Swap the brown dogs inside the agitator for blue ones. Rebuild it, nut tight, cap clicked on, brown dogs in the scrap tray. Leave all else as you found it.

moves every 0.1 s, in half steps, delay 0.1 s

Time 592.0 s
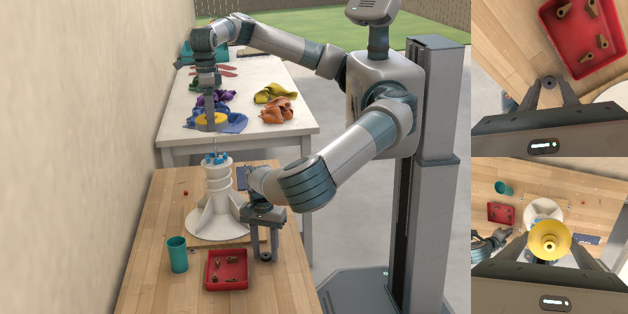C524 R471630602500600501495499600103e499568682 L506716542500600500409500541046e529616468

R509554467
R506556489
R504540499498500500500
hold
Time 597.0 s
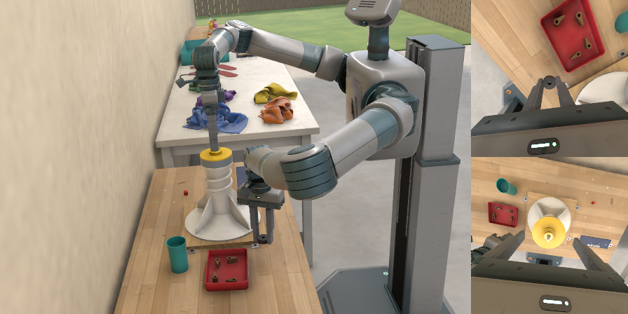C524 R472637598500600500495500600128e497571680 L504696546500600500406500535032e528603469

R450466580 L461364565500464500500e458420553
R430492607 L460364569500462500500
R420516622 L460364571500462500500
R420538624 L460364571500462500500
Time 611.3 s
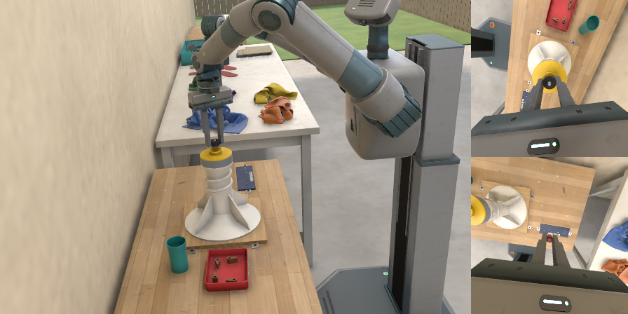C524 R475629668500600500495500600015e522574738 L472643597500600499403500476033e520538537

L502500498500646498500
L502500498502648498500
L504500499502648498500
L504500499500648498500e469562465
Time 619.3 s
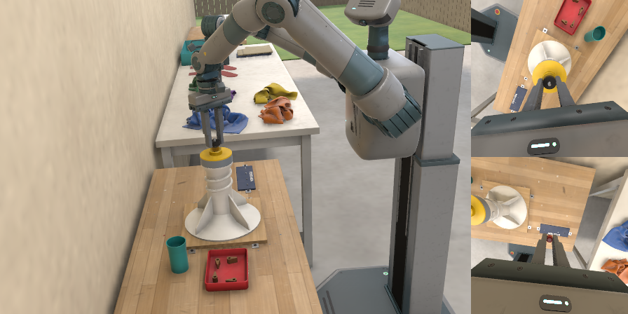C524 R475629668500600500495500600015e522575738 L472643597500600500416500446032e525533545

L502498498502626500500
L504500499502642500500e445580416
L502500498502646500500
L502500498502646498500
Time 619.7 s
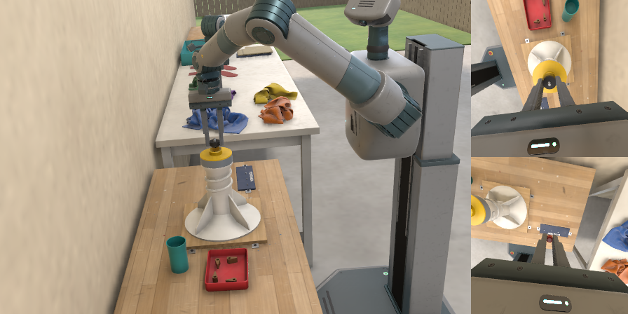C524 R475629668500600500495500600015e522575738 L472643597499600499402500521032e517544532

L502498498502646498500
L504498499502646498500e467564461
L504498499500646498500
L504498499500646498500e473554476
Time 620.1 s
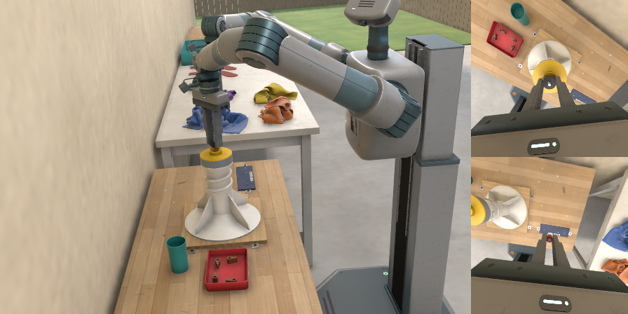C524 R475629668500600500495500600015e522575738 L472643597499600500443500582032e512552525

L504498499500648498500
L504498499500648498500e476550484
L504498499500646498500
L505498497500646498500e481546489
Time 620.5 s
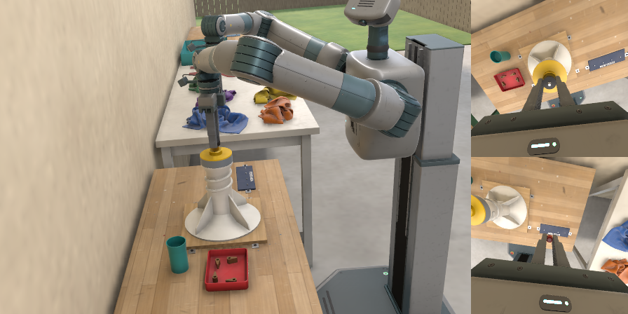C524 R475629668500600500495500600015e522574738 L472643597500600500526500596032e508561521

L505498497500646498500
L505498497500646500500e483542494
L503498496500646500500
L503498496500646500500e484540496
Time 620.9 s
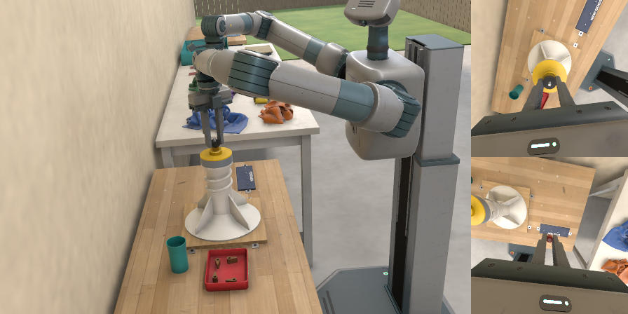C524 R475629668500600500495500600015e522574738 L472643597500600500594500533032e505570518

L503498496500646500500
L503498496500648500500e486536500
L503500496500648500500
L503500496500646500500e490528501
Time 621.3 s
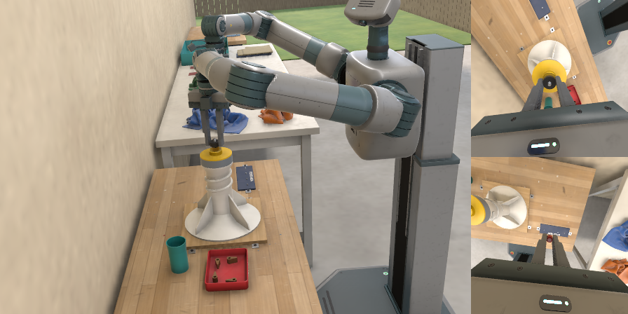C524 R475629668500600500495500600015e522574738 L472643597500600500586500449032e503576517

L503498496500640500500e493516503
L503498496500634500500
L503498496500634500500
L503498496498638500500e490530503
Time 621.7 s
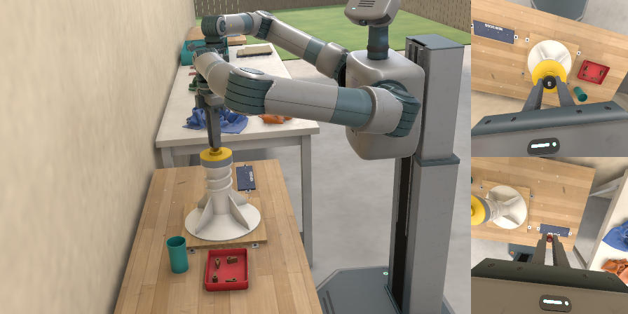C524 R475629668500600500495500600015e522575738 L472643597500600500522500402032e502579517

L503498496498644500500
L502498498500646500500e491524505
L502498498500646500500
L502498498500646500500
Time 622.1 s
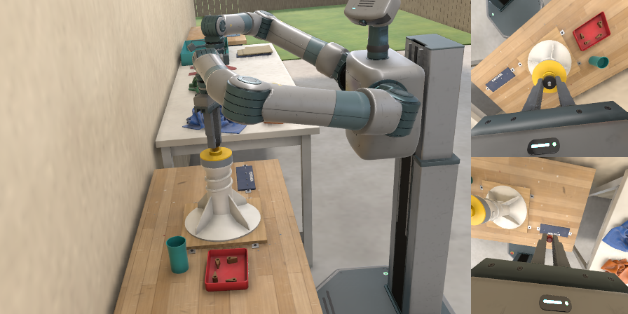C524 R475629668500600500495500600015e522574738 L472643597500600500441500419032e500584517

L502498498500616500500e493522503
L502498498500570500500
hold
hold
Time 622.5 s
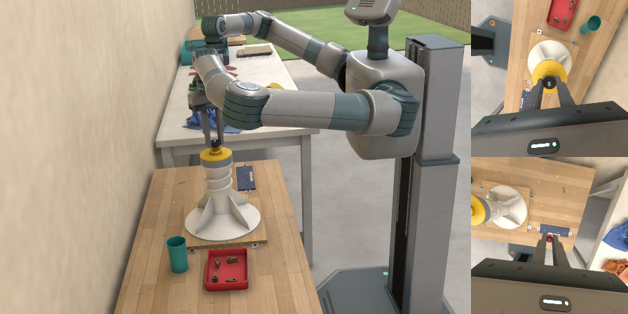C524 R475629668500600500495500600015e522574738 L472643597500600500409500458032e500586517

hold
hold
L502498498500500502514
hold
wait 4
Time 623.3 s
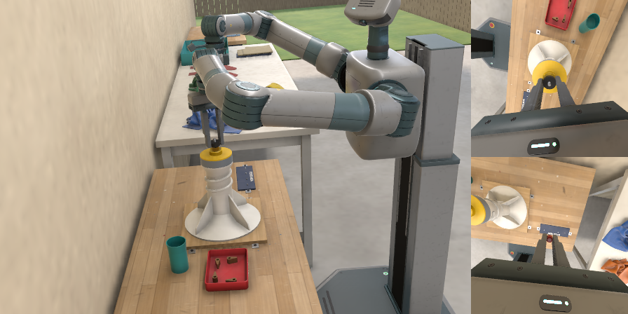C524 R475629668500600500495500600015e522574738 L472643597500600500409500459041e500586517

hold
hold
L502500498500490500500
L502500498500448500500
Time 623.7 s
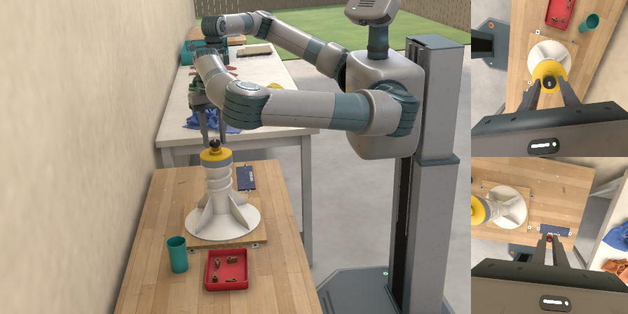C524 R475629668500600500495500600015e522574738 L472643597500600500409500458046e500586517

L502498498500402500500e504484501
L502498498500370500500
L502496498500358500500
L502498498500354500500e506476503
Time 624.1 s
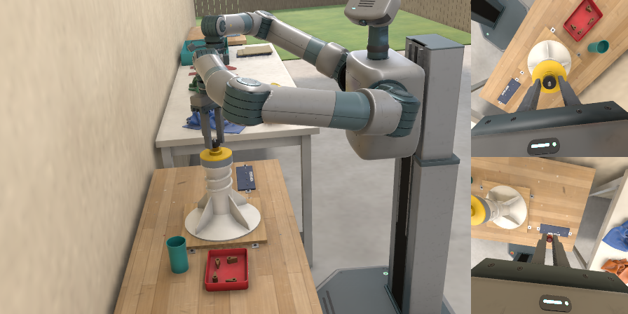C524 R475629668500600500495500600015e522574738 L472644597500600500453500412046e500583517

L502498498500354500500
L502498498500354502500e507470505
L502498498500354502500
L504498499500354500500e509468505
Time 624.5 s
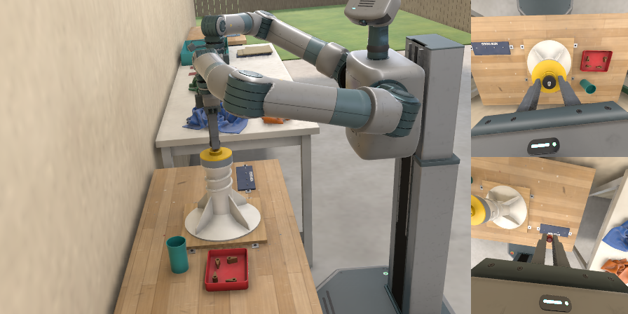C524 R475629668500600500495500600015e522574738 L472644597500600500537500407046e502578517

L502498498500354500500
L502498498500354500500e509468507
L502498498500352500500
L502498498500352500500e511466510
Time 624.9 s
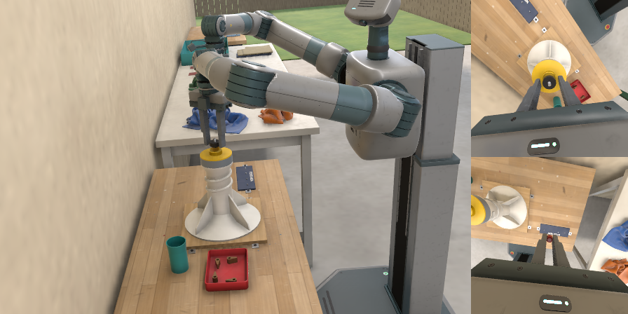C524 R475629668500600500495500600015e522574738 L472644597500600500595500468046e504572518

L502498498500354500500
L502496498500354502500e512462512
L502496498500354500500
L502496498500354500500e514460516
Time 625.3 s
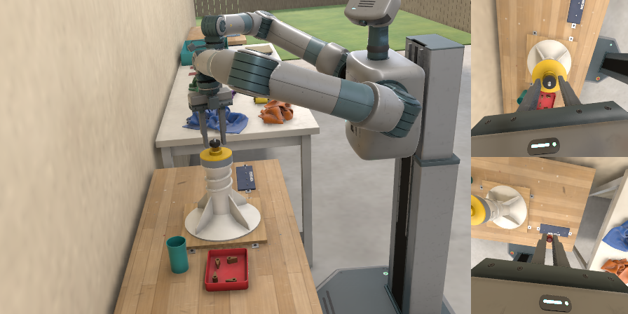C524 R475629668500600500495500600015e522574738 L472643597500600500586500551046e506566520

L502498498500354500500
L502498498500354500500e517456521
L502498498500354500500
L502498498500354500500
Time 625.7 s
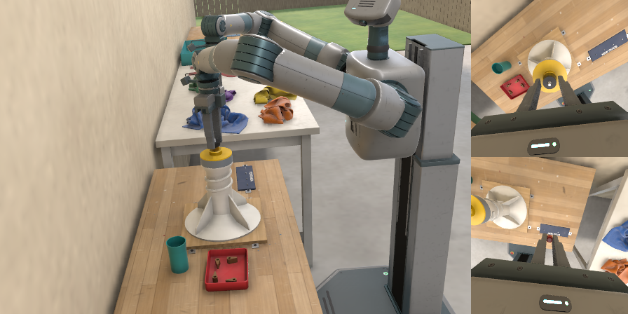C524 R475629668500600500495500600015e522575738 L472644597500600500527500596046e508560522

L502498498500352500500e519456525
L502498498500352502500
L502498498500354502500e523450536
L504498499500354500500
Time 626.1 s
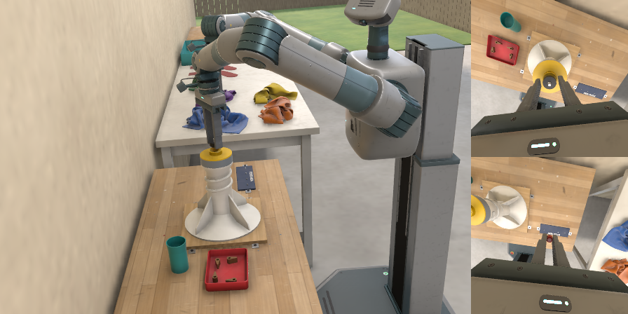C524 R475629668500600500495500600015e522574738 L472644597500600500435500576046e513550527

L502498498500354500500e524454542
L503498496500354500500
L501498496500358502500e527454550
L502498498500372502500
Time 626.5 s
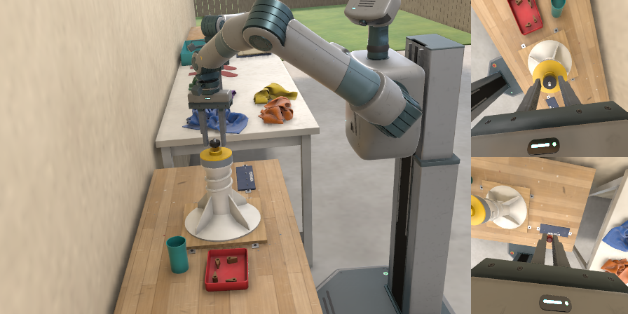C524 R475629668500600500495500600015e522575738 L472644597500600500400500500046e518541534

L502498498500388500500e525462552
L504498499500406500500e539450580
L502496498500436500500e536456576
L500496498
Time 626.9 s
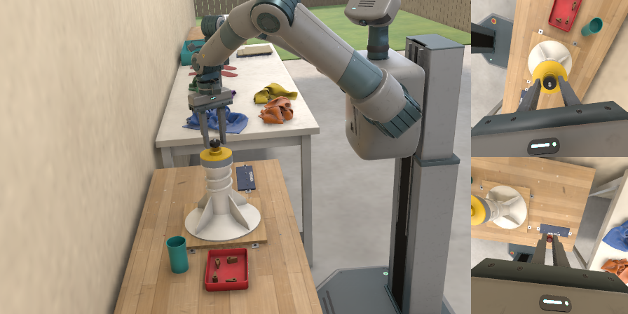C524 R475629668500600500495500600015e522575738 L472644597501600500414501448046e522536541

hold
hold
hold
hold
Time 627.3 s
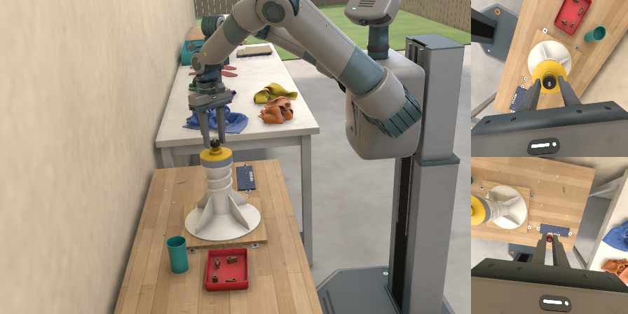C524 R475629668500600500495500600015e522574738 L472644597500600500419500441046e526532547

L504498501500500502460
L504498501500500502460
L504498499500500500462
hold
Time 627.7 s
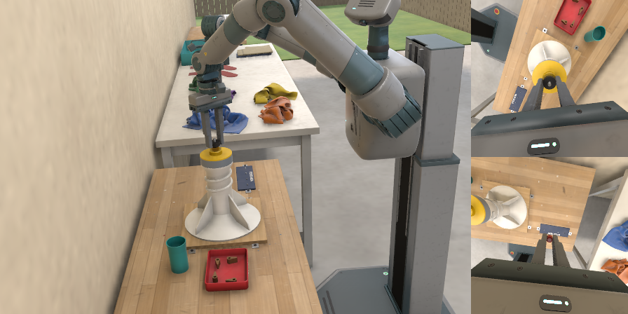C524 R475629668500600500495500600015e522575738 L472644597500600500419500441032e526532547

L504498499500526500500e480522469
L504498499500572500500e457550429
L502498498502614500500
L504498499502638500500
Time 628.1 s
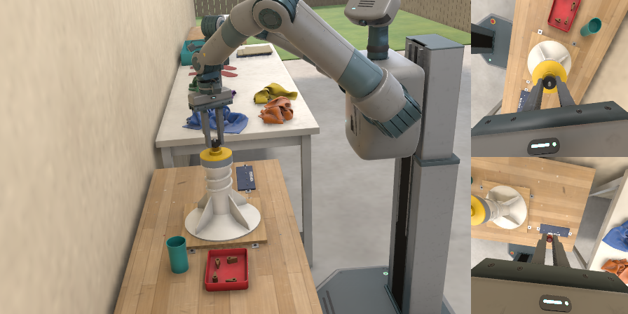C524 R475629668500600500495500600015e522575738 L472644597500600499405500470032e521537539

L502498498502644498500e446582422
L502498498502646498500
L502498498502646498500
L504498499502648498500e463568458
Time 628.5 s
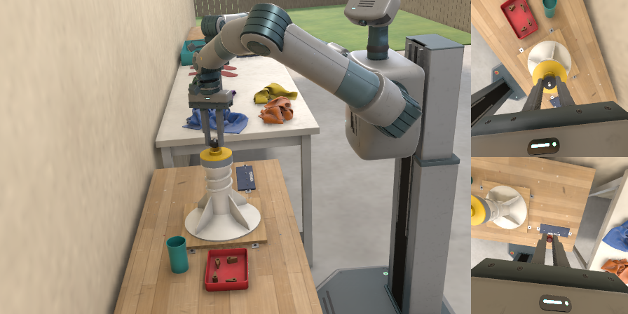C524 R475629668500600500495500600015e522574738 L472644597499600500415500553032e514549528

L504498499500646498500
L504498499500646498500e473556476
L504498499500646498500
L504498499500646498500e476550484
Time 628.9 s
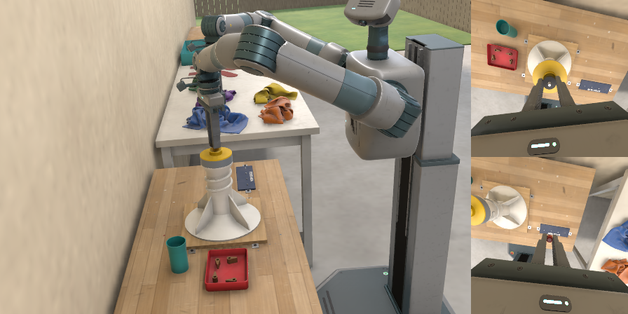C524 R475629668500600500495500600015e522575738 L472644597500600500485500599032e510558522

L504498499500646498500
L504498499500646498500
L505498497500646500500e481544491
L505498497500648500500
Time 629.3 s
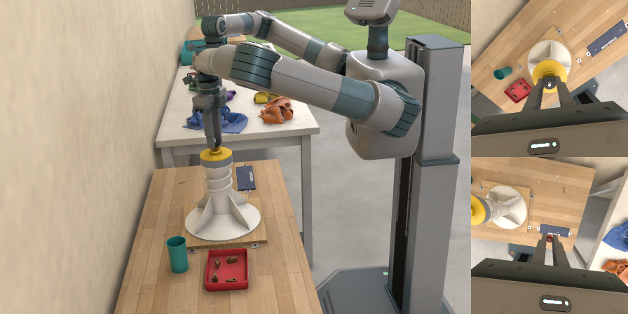C524 R475629668500600500495500600015e522574738 L472644597500600500566500576032e506566520

L505498497500648500500
L505498497500646500500e484540496
L503498496500646500500
L503498496500646500500e488532498
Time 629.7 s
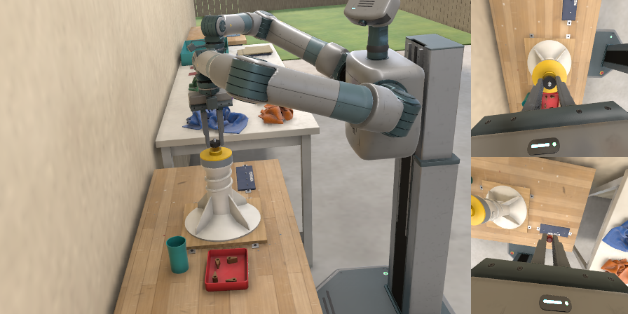C524 R475629668500600500495500600015e522574738 L472644597500600500600500499032e504572518

L503498496500646500500
L503498496500646500500
L503498496500644500500e492522501
L503498496500638500500
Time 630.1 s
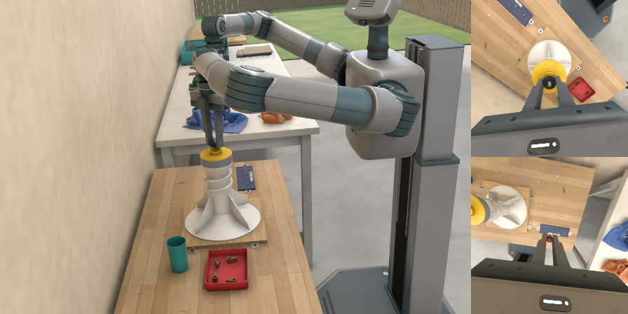C524 R475629668500600500495500600015e522574738 L472644597500600500564500423032e502578517

L503498496500634500500e493516503
L503498496500636500500
L502498498500640500500e492526503
L502498498500644500500
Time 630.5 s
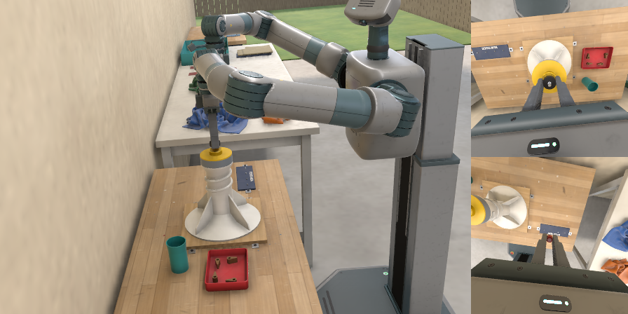C524 R475629668500600500495500600015e522574738 L472644597500600500489500401032e501581517

L502498498500646500500e492528503
L502498498500648500500
L502498498500634500500
L502498498500592500500
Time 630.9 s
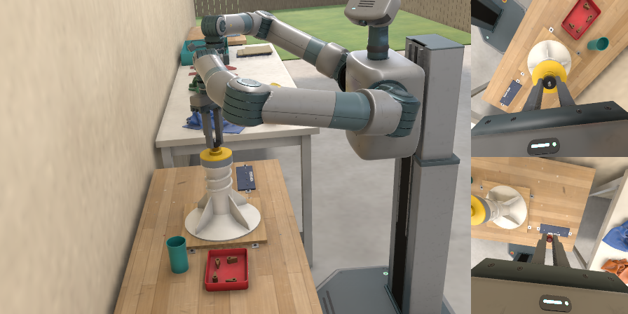C524 R475629668500600500495500600015e522575738 L472644597500600500419500441032e500586517

hold
hold
hold
hold
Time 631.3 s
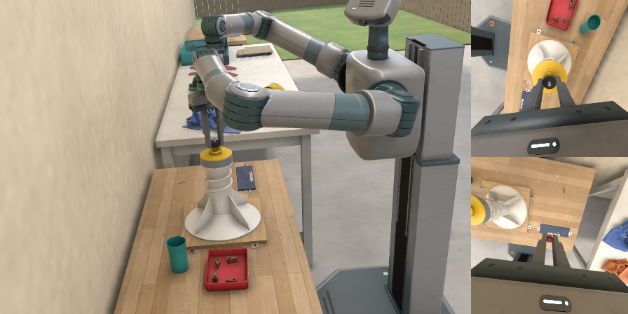C524 R475629668500600500495500600015e522575738 L472644597500600500410500457032e499587517

L502498498500506500540
L502498498500506500540
L502498498500504500540
L502498498500502500511
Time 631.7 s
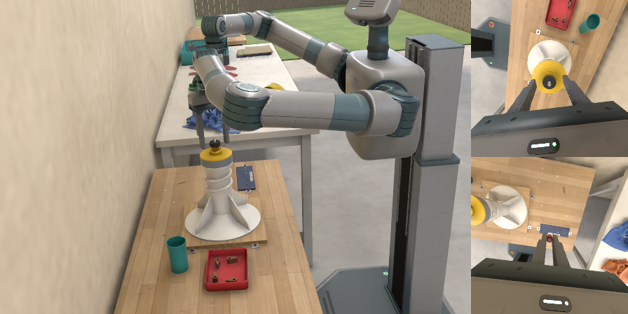C524 R475629668500600500495500600015e522575738 L472644597500600500409500459081e499587517

hold
L504484499e502488502
L504464499e503478507
L501442494e508466503
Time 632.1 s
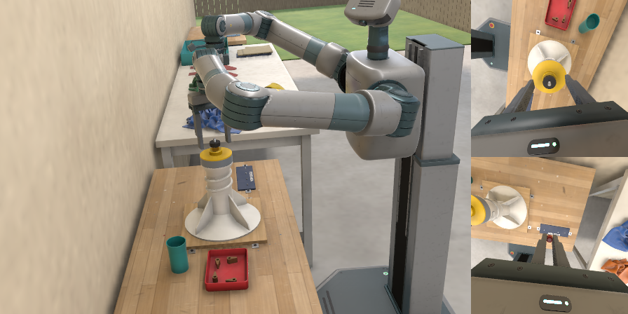C524 R475629668500600500495500600015e522575738 L472643597500600500409500459081e500587517

L498428488500496500500
R502496484 L486436468500486500500
R503496464 L474456444500472500500
R501496434 L458486413500458500500
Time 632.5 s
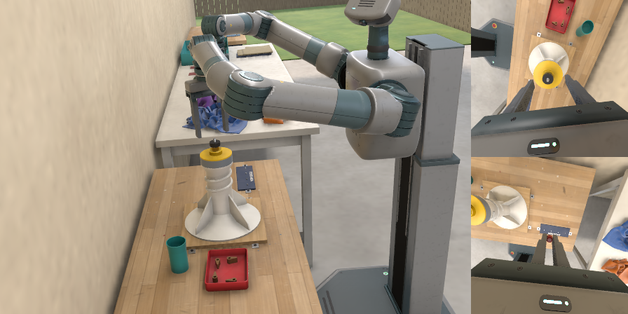C524 R475629666500600500495500600015e521574737 L470631593500600500412500453081e502580516

R499498407e455478429 L445510387500446500500e523512435
R497498378 L441540375500442500500e524526429
R498496360 L443566377500442502500e522542428
R499496346500500500500 L447592388500446502500e517554438
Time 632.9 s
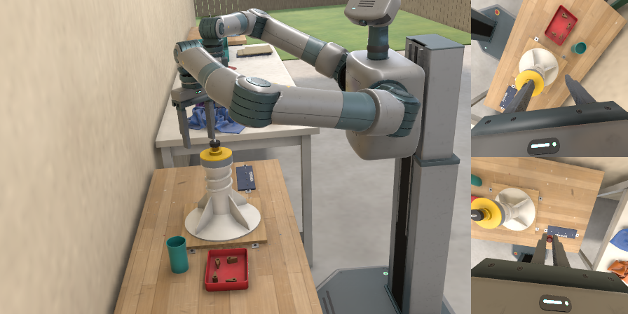C524 R474629651500600500495500600015e516571728 L461635576501600500428501430081e505581507

R498496342 L452608398500450502500e514562445
R500498340 L457620407500454502500e513570451
R498496342 L458624411498456502500e509568463
R499502348 L459626415498458502500e508570469
